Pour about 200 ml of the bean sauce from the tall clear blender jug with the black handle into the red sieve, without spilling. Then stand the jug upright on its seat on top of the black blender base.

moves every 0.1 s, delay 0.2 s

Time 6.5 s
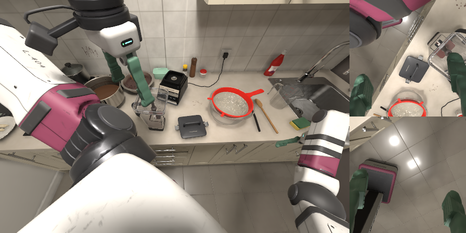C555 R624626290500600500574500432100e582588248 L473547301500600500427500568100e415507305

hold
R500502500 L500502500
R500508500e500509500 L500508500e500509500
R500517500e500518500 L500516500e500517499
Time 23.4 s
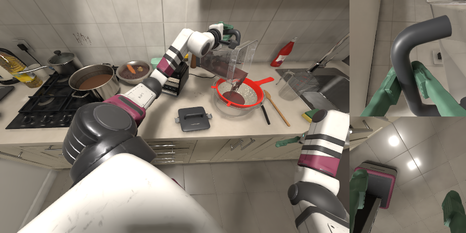C555 R624626289500600500574500432100e582588247 L559552402571504571518595476010e474579337

L500494496502500501500
L500494495
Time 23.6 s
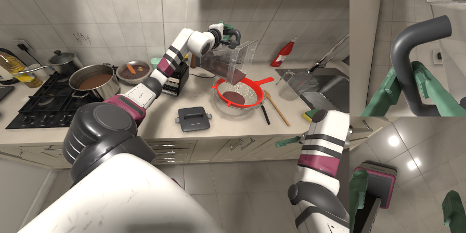C555 R624626289500600500574500432100e582588247 L559552402571505571517596477010e474578338

hold
L500495496501500501500
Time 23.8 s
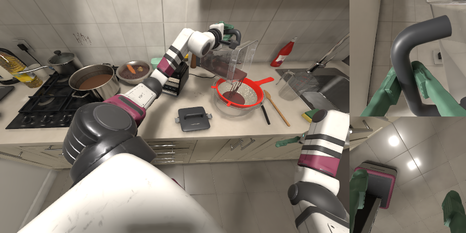C555 R624626289500600500574500432100e582588247 L559551402571504571517596477010e474578337

L500495496
L499495496501500501500
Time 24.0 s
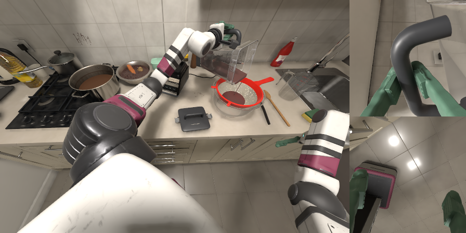C555 R624626289500600500574500432100e582588247 L560551402571504571517596478010e474578338

L499495496
L499495497502500501500
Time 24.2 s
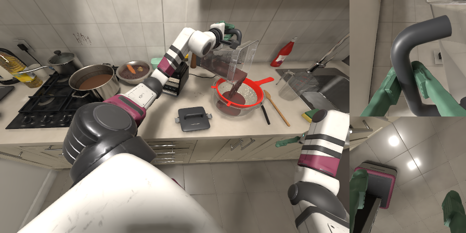C555 R624626289500600500574500432100e582588247 L560551401571505571516596478010e475578338

hold
hold
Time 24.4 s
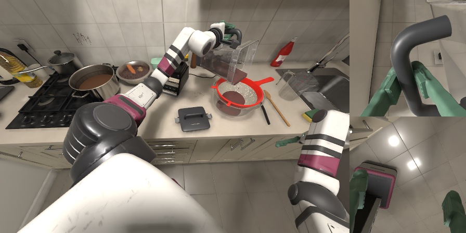C555 R624626289500600500574500432100e582588247 L560551401571504571516597479010e475578338

hold
hold
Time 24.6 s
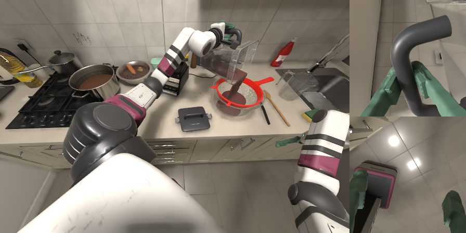C555 R624626289500600500574500432100e582588247 L560551401571504571516596479010e475578338

hold
L496495501497500498500
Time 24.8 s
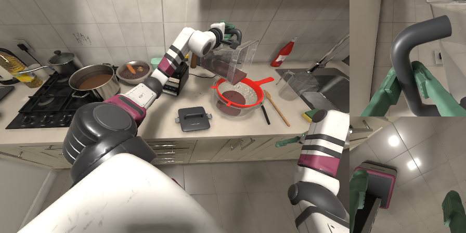C555 R624626289500600500574500432100e582588247 L560551401571504571516596479010e475578338

L492493505494501495500
L488491509492501492500
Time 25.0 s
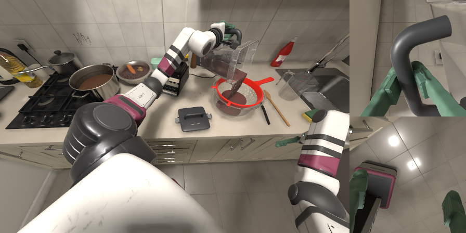C555 R624626289500600500574500432100e582588247 L559551403571505570518595474010e474578338

L485491512490500490500
L484491514488499490500
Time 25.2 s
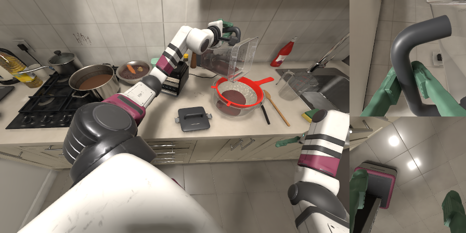C555 R624626289500600500574500432100e582588247 L557550405572505569523593470010e472576339

L483491514487499490500
L480492514488499489500
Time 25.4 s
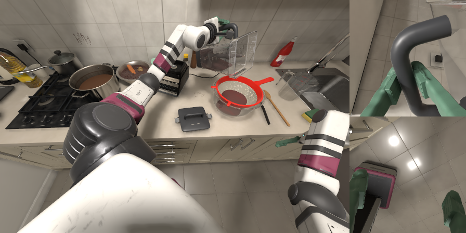C555 R624626289500600500574500432100e582588247 L554549408572506569530587461010e471574340

L476492514488499488500
L471495515488498488500
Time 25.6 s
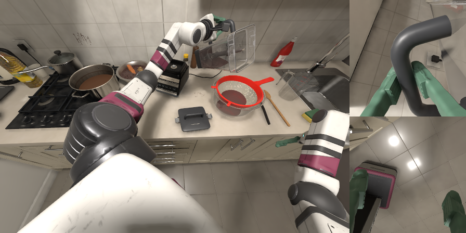C555 R624626289500600500574500432100e582588247 L550547412573507569538579452010e469572341

L468496515487497488500
L467499514487497488500
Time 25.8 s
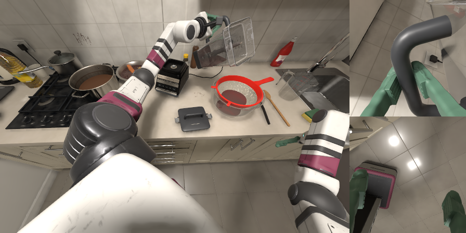C555 R624626289500600500574500432100e582588247 L544547416573506569545571446010e465571341

L468499513488497488500
L470501512488497487500
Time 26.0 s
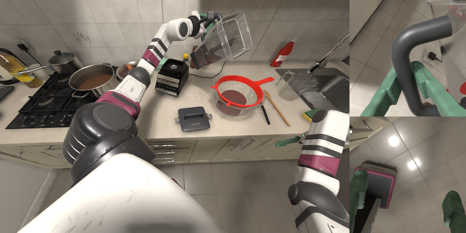C555 R624626289500600500574500432100e582588247 L537547419572507569552561440010e461570341

L473501510487497487500
L475502510486496486500
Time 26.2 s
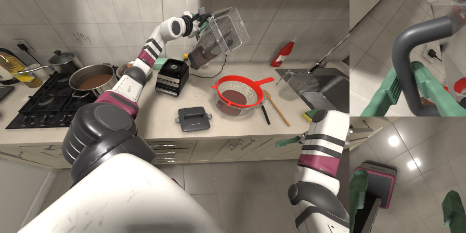C555 R624626289500600500574500432100e582588247 L530548423571507570558551436010e458570341

L475504509487496486500
L474505509487496486500
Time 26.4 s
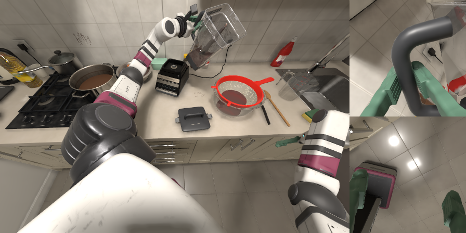C555 R624626289500600500574500432100e582588247 L524550426570507571565535433010e455570341

L473506509487496486500
L469507510487495485500
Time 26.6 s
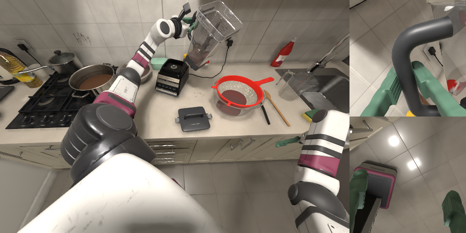C555 R624626289500600500574500432100e582588247 L519552428569507572569526432010e453570340

L465508511487494486500
L459508513489493487500
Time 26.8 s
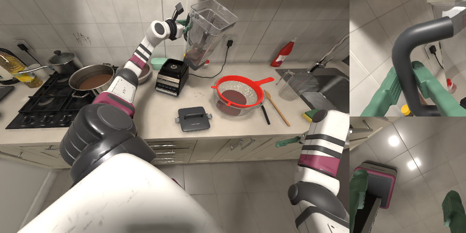C555 R624626289500600500574500432100e582588247 L511555431566506574574510433010e450571339

L453508514491491489500
L453509514494490491500
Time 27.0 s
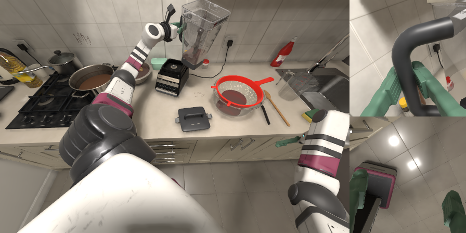C555 R624626289500600500574500432100e582588247 L504557434564507576577502436010e447571339

L456508512496489493500
L460508510497489495500
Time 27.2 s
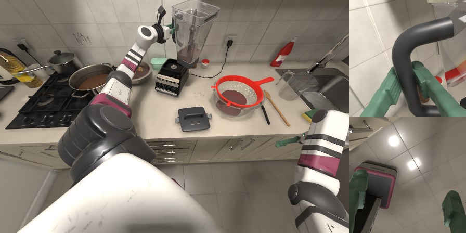C555 R624626289500600500574500432100e582588247 L491560438557506582582495443010e444572337

L465507508497490496500
L470507505497491496500
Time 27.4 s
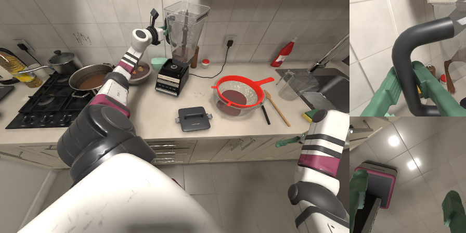C555 R624626289500600500574500432100e583588247 L485562440552506585585494448010e442572336

L474506503498491495500
L479505502498493495500
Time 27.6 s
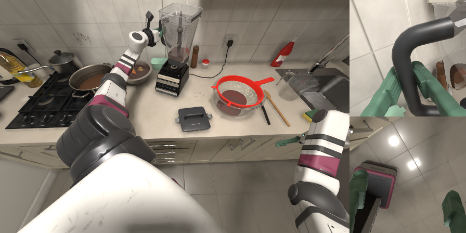C555 R624626289500600500574500432100e582588247 L478564442546507589589493455010e440573335

L484503501498495496500
L492500499
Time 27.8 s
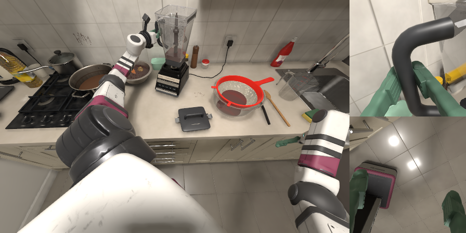C555 R624626289500600500573500432100e582588247 L473567443540507591591492461010e439574335

L497497497499499497500
hold
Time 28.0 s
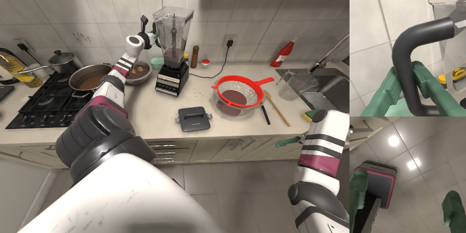C555 R624626289500600500573500432100e583588247 L471567443539507592592492462010e438574334

L500495497498500495500
hold
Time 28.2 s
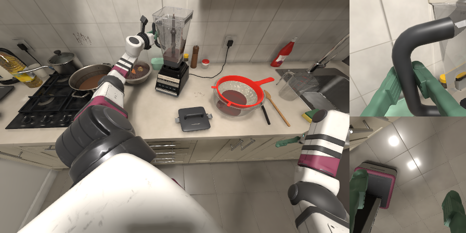C555 R624626289500600500573500432100e582588247 L471567443538507592592492462010e438574334

L500496497
L500497497499500495500
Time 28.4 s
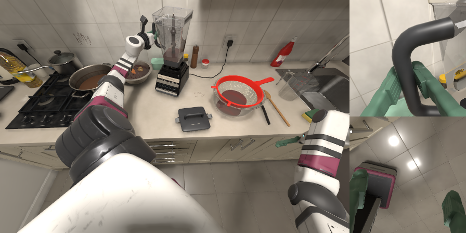C555 R624626289500600500574500432100e582588247 L471567443539507592592490462010e438574335

L501499498498500494500
L501501499497499495500
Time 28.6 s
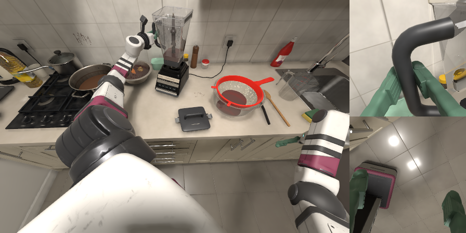C555 R624626289500600500574500432100e582588247 L471567443539506592592490462010e438574334

L501503499
L500504498
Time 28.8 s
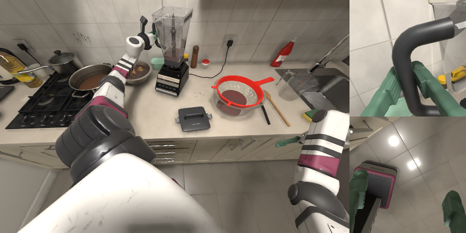C555 R624626289500600500574500432100e582588247 L471569444538507592592488463010e439574335

L500505497
L499506497499500496500
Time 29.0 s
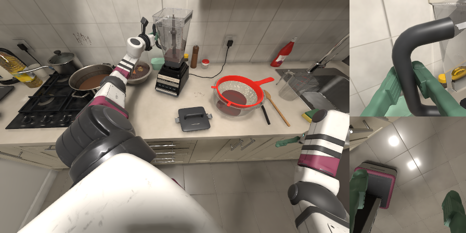C555 R624626289500600500574500432100e582588247 L471571444538507592592488463010e440575335

R500499497 L499506497
L500505497
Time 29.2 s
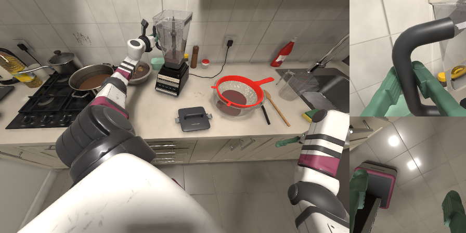C555 R624626289500600500574500432100e582588247 L471573444538507592592488463010e440577334

L500505497
L500504497
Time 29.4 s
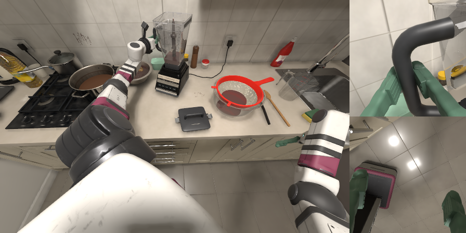C555 R624626289500600500574500432100e582588247 L471574444538507592592488463010e441578334

L500502498499500497500
L500501498499500498500
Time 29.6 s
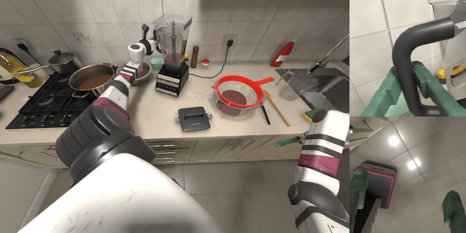C555 R624626289500600500574500432100e582588247 L471576444538507592592488463010e442579333

L500499497500500498500
hold
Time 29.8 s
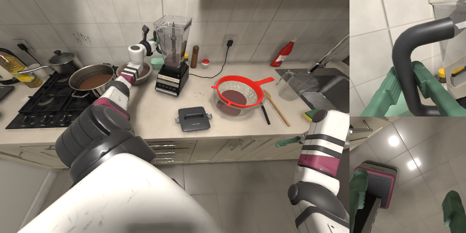C555 R624626289500600500574500432100e582588247 L471577444538507592592488463010e442579334

L500500498499500498500
hold
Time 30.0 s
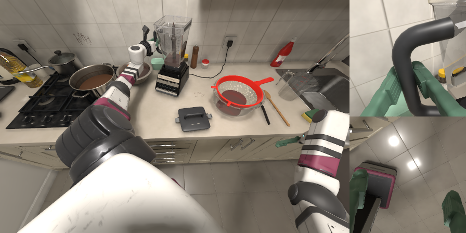C555 R624626289500600500574500432100e582588247 L471576444538507592592489463010e442580334

hold
L500497499499500497500
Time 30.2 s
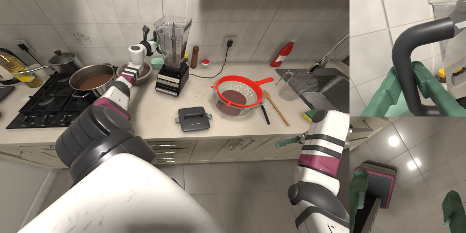C555 R624626289500600500574500432100e582588247 L471577444537507592592488463010e443579334

hold
hold
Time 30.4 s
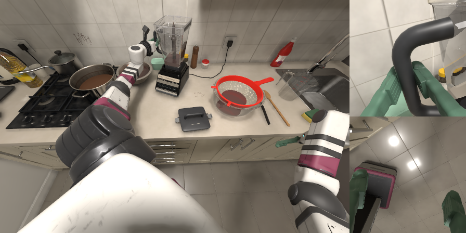C555 R624626289500600500574500432100e582588247 L471577444538507592592488463010e443579334

hold
L500497498
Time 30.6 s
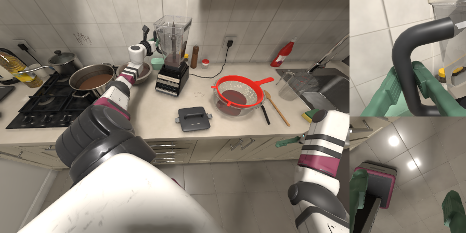C555 R624626289500600500574500432100e582588247 L471577444538507592592488463010e442579334

hold
L500497498499500496500
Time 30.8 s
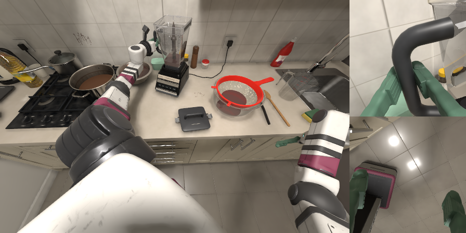C555 R624626289500600500574500432100e582588247 L471576444538507592592489463010e442579334

hold
hold
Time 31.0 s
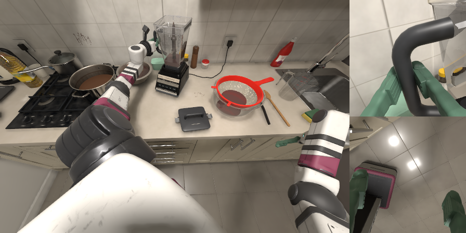C555 R624626289500600500574500432100e582588247 L471577444538507592592488463010e442579334

hold
L500498498500500500540
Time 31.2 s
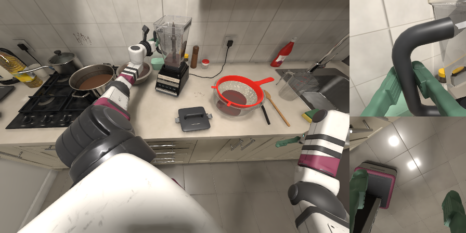C555 R624626289500600500574500432100e582588247 L471577444538507592592488463010e442579334

L500498498500500500540
L499499498500500499540
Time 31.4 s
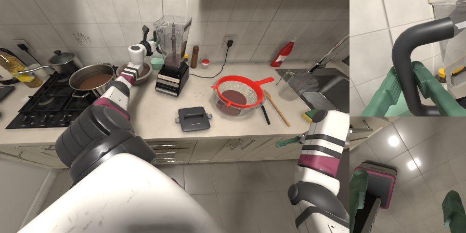C555 R624626289500600500574500432100e582588247 L472576444538507592592490463010e442579334

L499499499499500498540
L499500499499500498540
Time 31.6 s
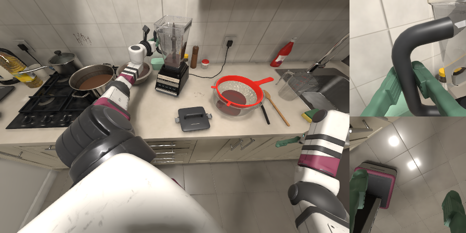C555 R624626289500600500574500432100e582588248 L471576444538507592592490463011e442579334

hold
hold
